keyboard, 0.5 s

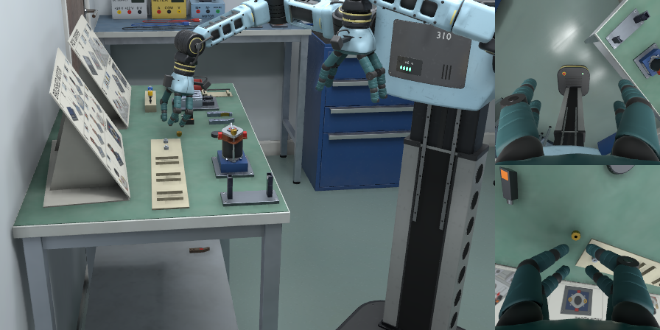R -201 602 1715, -22 97 -14, 52 -1 -85, 23, tips 19 -19 130, 19 20 131, -19 20 131, -19 -20 131. L 228 384 1310, 0 100 0, -80 0 60, 112, tips 19 66 131, 19 -66 131, -19 -66 131, -19 66 131. Base. Camera 657, 1 40 92, 100 -2 0

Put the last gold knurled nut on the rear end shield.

R> a1 f2 thumb 0 0 1
